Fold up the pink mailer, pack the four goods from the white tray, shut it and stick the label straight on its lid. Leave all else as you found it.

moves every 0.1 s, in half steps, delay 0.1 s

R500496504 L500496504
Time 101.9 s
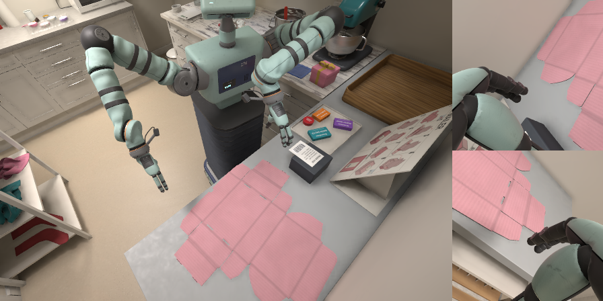C552 R425662343500600500550500414081t513490603i518589604m503590605e393569414 L530636366500600500450500586081t513510603i518411604m503410605e576576434

B500497501
L502498502 B500490502
B500481505
R494500498 B500472507
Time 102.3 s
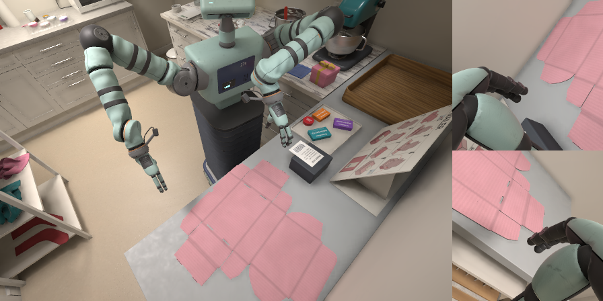C552 R424661342500600500551500414081t513490603i518589604m503590605e391569413 L529636366500600500449500586081t513510603i518411604m503410605e574576433

B501463509
R492502498 B501454511
B501448513
B501443515
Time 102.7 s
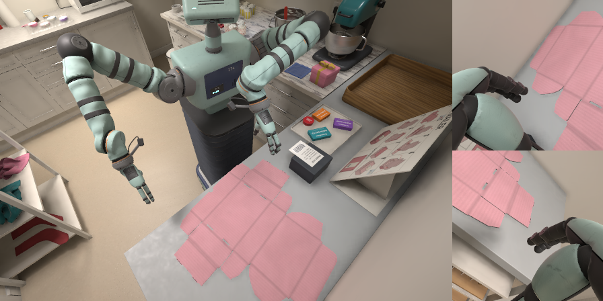C552 R412661331500600500553500415081t513490603i518589604m503590605e380569402 L517636357500600500447500585081t513510603i518411604m503410605e562577427

B502439516
B502436516
B501434516
B501435516
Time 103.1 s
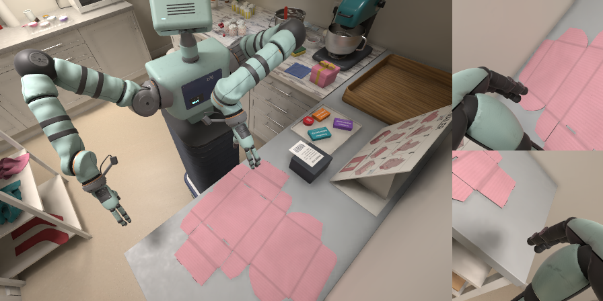C552 R396661312500600500557500418081t513490603i518589604m503590605e361569383 L499636344500600500443500582081t513510603i518411604m503410605e541577416

B502437516
B502440515
B501444514
B501450513
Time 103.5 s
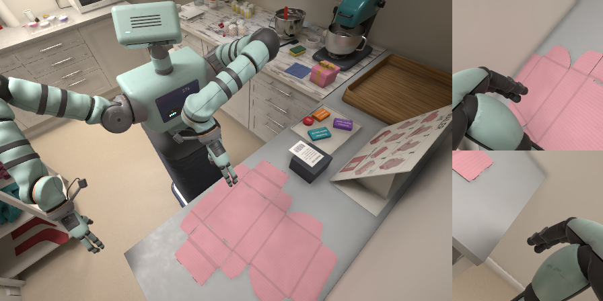C552 R380662293500600501561500421081t513490603i518589604m503590605e342569362 L482636330500600500439500579081t513510603i518411604m503410605e521577404

B501457511
B500465509
L503496507 B500473507
B500482504
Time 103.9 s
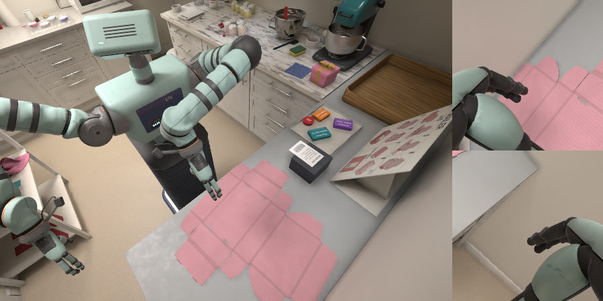C552 R370662280500600501564500423081t513490603i518589604m503590605e329569347 L471636320500600501436500577081t513510603i518411604m503410605e507576396

hold
hold
hold
hold
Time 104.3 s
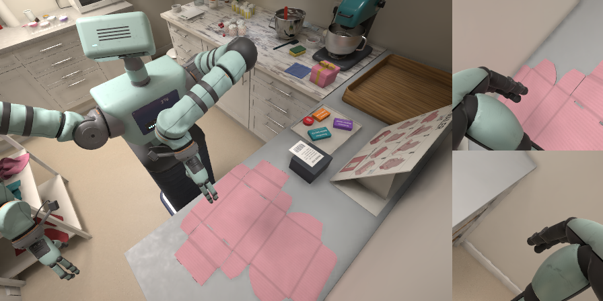C552 R369661279500600500564500423081t513490603i518589604m503590605e326568343 L469636319500600500436500577081t513510603i518411604m503410605e503576393

hold
hold
hold
hold
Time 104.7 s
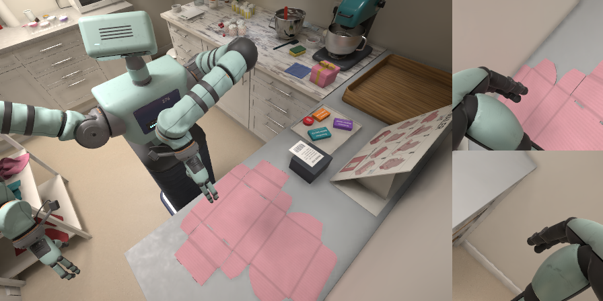C552 R369662278500600501564500423081t513490603i518589604m503590605e326569343 L469636319500600500436500577081t513510603i518411604m503410605e503576393

hold
hold
hold
R498490502e503494497 L498490502
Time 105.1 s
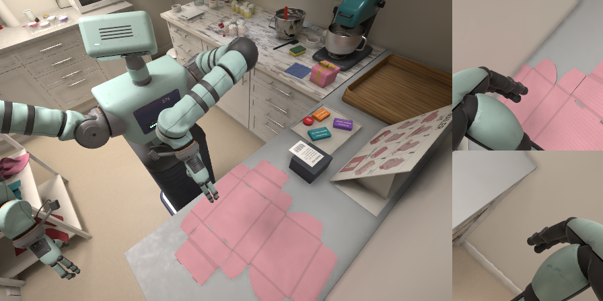C552 R369661279500600500564500423081t513490603i518589604m503590605e326569343 L469636319500600500436500577081t513510603i518411604m503410605e503576393

R498478502e507478497 L497478503e487472505
R499464504e507462495 L499464506e481454510
R499454506498500500500e507454495 L499452506498500500500e481448510
R499444506e508450500 L499446506e481446510
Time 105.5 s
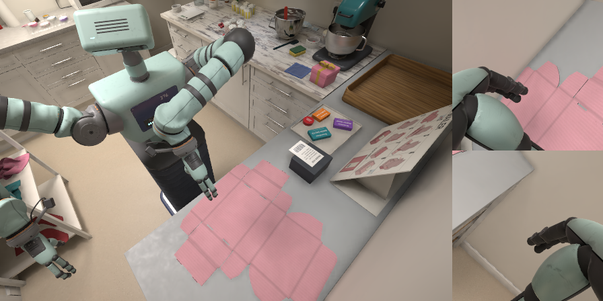C552 R369656279500600500564500423081t513490603i518589604m503590605e327564343 L469630319500600500436500577081t513510603i518411604m503410605e501571395

R501448504e506452499 L501450504e484452507
R502456502e503458495 L502456502e487456505
R502460500e504460493 L502460500e489458504
R500460502e503460495 L502460502e489460504
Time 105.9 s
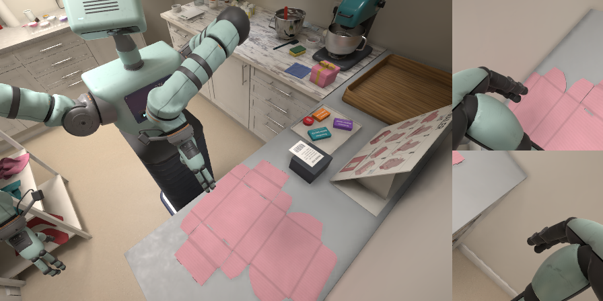C552 R369645279500600500564500423081t513490603i518589604m503590605e328553344 L469619319500600500436501577081t513510603i518411604m503410605e497559397

R499458504e503460497 L502460502e491460504
R501458504e503460495 L501460504500500500500e491460502
R501460504e502460492 L501462504e492460500
R501460504e504460493 L501460504e490458500
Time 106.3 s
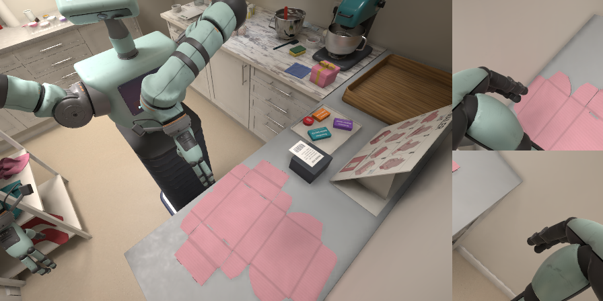C552 R369637279500600500564500423081t513490603i518589604m503590605e329544343 L469611319500600500436500577081t513510603i518411604m503410605e495550398

R502458502e506460493 L502458502e489458502
R500460502e505460495 L502460502e490458500
R500466502e502464490 L500468502e492460498
R502476502502500500500e499472485 L500478502e493468496
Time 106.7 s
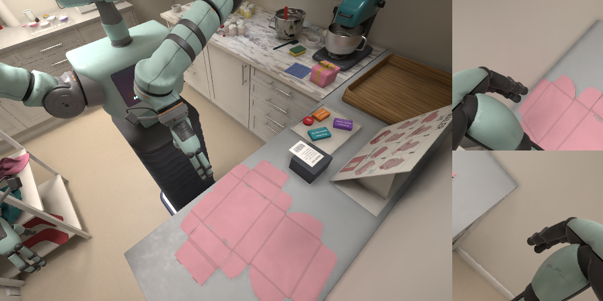C552 R369628279500600500564500423081t513490603i518589604m503590605e330534343 L469602319500600500436500577081t513510603i518411604m503410605e494540399

Re500488490 Le495484497
hold
hold
hold
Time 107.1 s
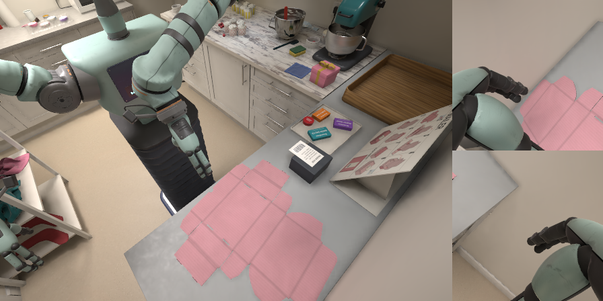C552 R369627279500600501564501423081t513490603i518589604m503590605e330531341 L469601319500600500436500577081t513510603i518411604m503410605e493536398

hold
E503501
E521505
L501496504 E551512
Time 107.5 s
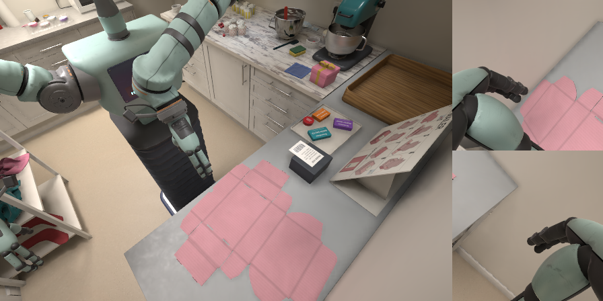C552 R369627279500600501564500423081t513490603i518589604m503590605e330531341 L469601319500600500436500577081t513510603i518411604m503410605e493536399

E583520
E604526
E607527
E591522
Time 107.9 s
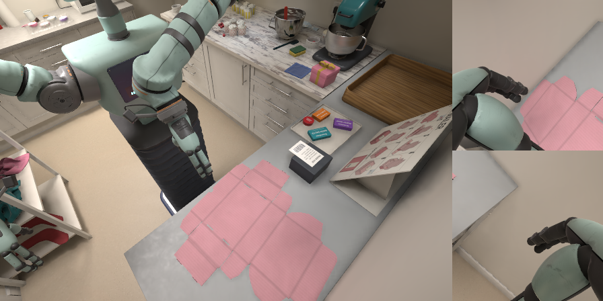C552 R369627279500600501564501423081t513490603i518589604m503590605e330531341 L469601319500600500436500577081t513510603i518411604m503410605e493536399

E559514
hold
hold
hold
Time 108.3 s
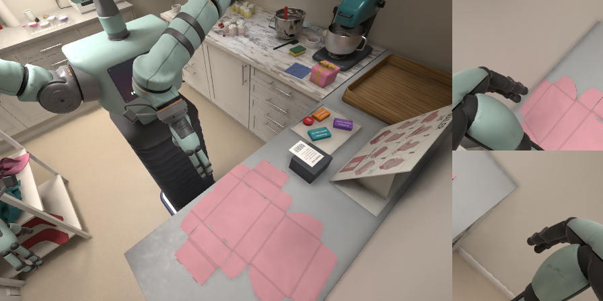C552 R369627279500600501564500423081t513490603i518589604m503590605e330531341 L469601319500600500436500577081t513510603i518411604m503410605e493536399

R500496503
hold
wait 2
L496500504501500504500
L482508500499498514500
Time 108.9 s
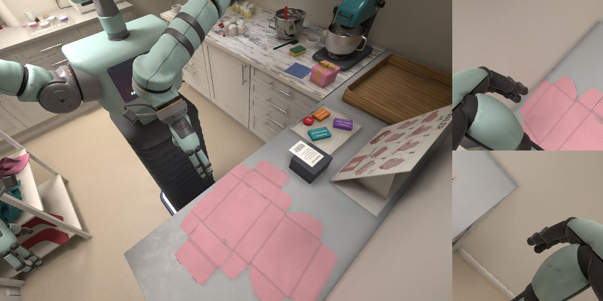C552 R369627279500600501564500423081t513490603i518589604m503590605e330531341 L469601319500600500436500577081t513510603i518411604m503410605e493536399

L463518498497496530500e509518492
L442526496498494548500e516526491
L421528496497490565500e525540488
L403520494497482583500e532552487
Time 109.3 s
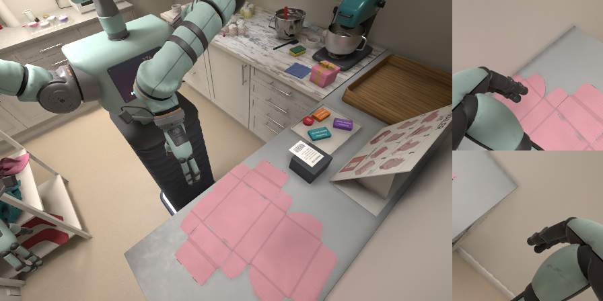C552 R369627279500600501564500423081t513490603i518589604m503590605e330531341 L458606318472596498435483574081t513510603i518411604m503410605e495540397

L393506492501474602500e536564486
L392480487504464618500e542576489
L405448478510454634500e544590492
L435420467520446647500e543598496
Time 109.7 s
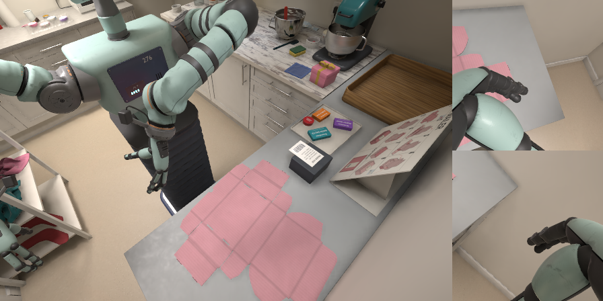C552 R369627279500600501564500423081t513490603i518589604m503590605e330531341 L433604314413548485454434560081t513510603i518411604m503410605e502553394

L482400454529438657500e541604503
L541396441537432666500e538618509
L605412434544428674500
L667450438548428681500
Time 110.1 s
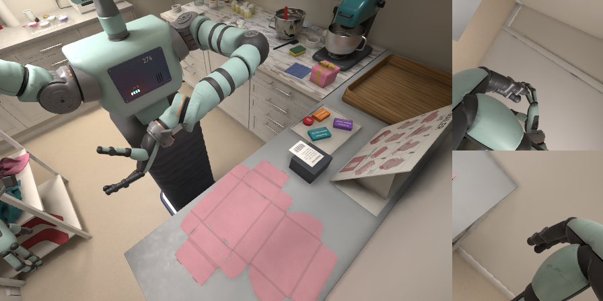C552 R369627279500600501564500423081t513490603i518589604m503590605e330531341 L434581300435452441534412534081t513510603i518411604m503410605e511574395

L713504453546426682500
L738568477545422678500e512628543
L739626508542420672500e504620553
L717670546537418663500e496612555
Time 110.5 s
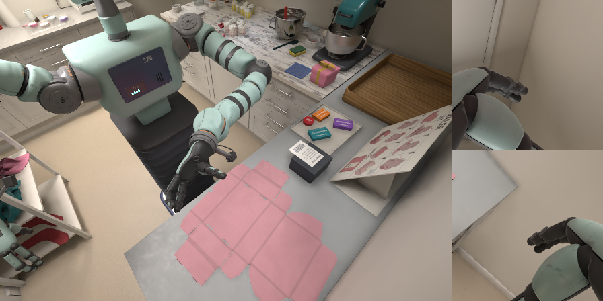C552 R369627279500600501564500423081t513490603i518589604m503590605e330531341 L485588291549471418584491554081t513510603i518411604m503410605e516600403

L688700583533414653500e491606562
L660706614530412646500e491594568
L628692635522412634500e491580570
L595668644518414618500e489566572
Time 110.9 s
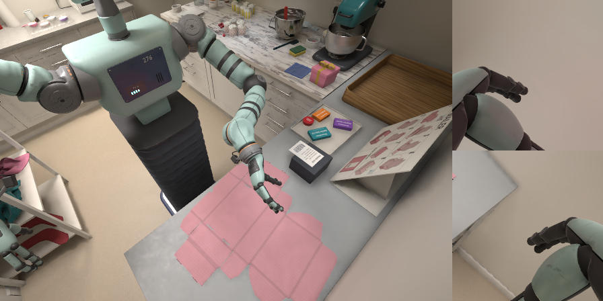C552 R369627279500600501564500423081t513490603i518589604m503590605e330531341 L524634311568565466512536592081t513510603i518411604m503410605e516622417

L562642640518420600500e487554566
L537616628516430580500e486544559
L523590612514442563500e488534552
L511564590512454549500e491524541
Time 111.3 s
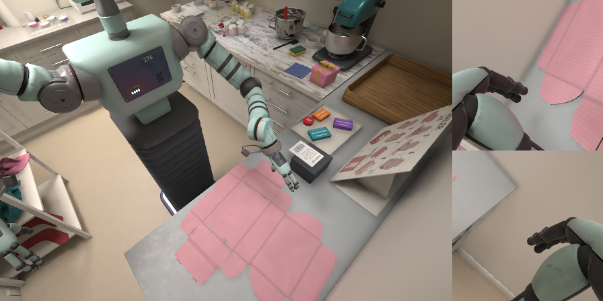C552 R369627279500600501564500423081t513490603i518589604m503590605e330531341 L535665341515599500442509581081t513510603i518411604m503410605e513635432

L505542565510466534500
L504524540506480519500
L500508518504492507500
hold
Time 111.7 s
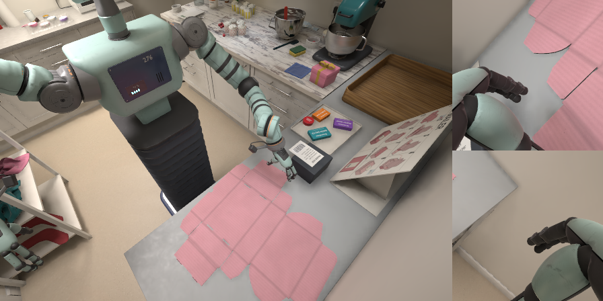C552 R369627279500600501564500423081t513490603i518589604m503590605e330531341 L535673353493600507427490567081t513510603i518411604m503410605e512639439

hold
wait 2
L500496503
L500494503
hold
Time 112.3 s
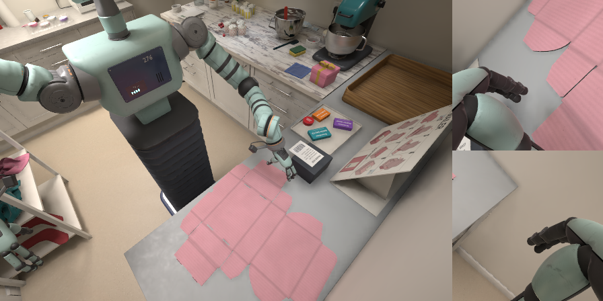C552 R369627279500600501564500423081t513490603i518589604m503590605e330531341 L535673353492599507427489567081t513510603i518411604m503410605e511639439

L500496503
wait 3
R503496497497500497500
R509498489495500494500
R517498480491502490500
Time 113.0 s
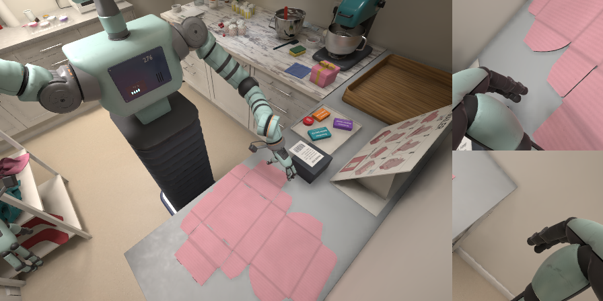C552 R370627278501600500564499423081t513490603i518589604m503590605e330531341 L535673353492599507427489567081t513510603i518411604m503410605e512639439

R524498470488502484500
R532500461487504480500
R541502452484506477500
R548506449484508474500e455586462
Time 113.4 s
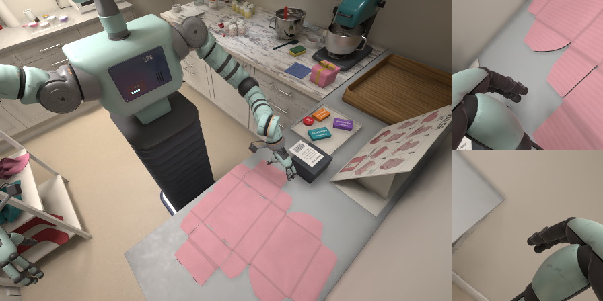C552 R375627271512599492562486423081t513490603i518589604m503590605e323539337 L535673353492599507427489567081t513510603i518411604m503410605e512639439

R559508446486510472500e458604457 L500498503
R571512447489510473500
R585516450493510474500e493628444
R600520458497510476500e513636443
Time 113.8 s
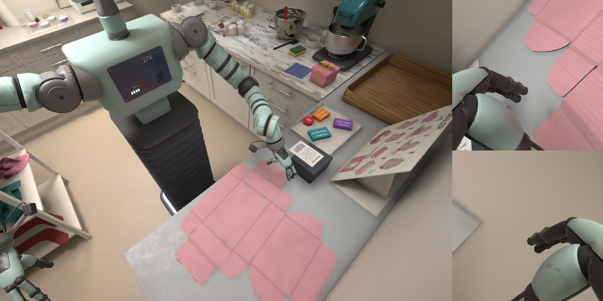C552 R388630259531593482552467421081t513490603i518589604m503590605e315560328 L535673353492599507427489567081t513510603i518411604m503410605e511639439

R620522472504508478500e537638440
R635524488509504481500e562638444
R647526505512498486500e582630450
R653530523513492494500e603618458
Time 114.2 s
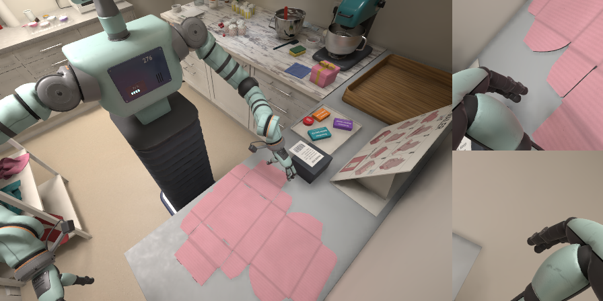C552 R414635252545588483541463417081t513490603i518589604m503590605e322590315 L535673353492599507426489567081t513510603i518411604m503410605e512639439

R658528543516486499500e618606469
R639536544512486511500e624594482
R601564528504488529500e620586499
R568582522499488541500e614576513
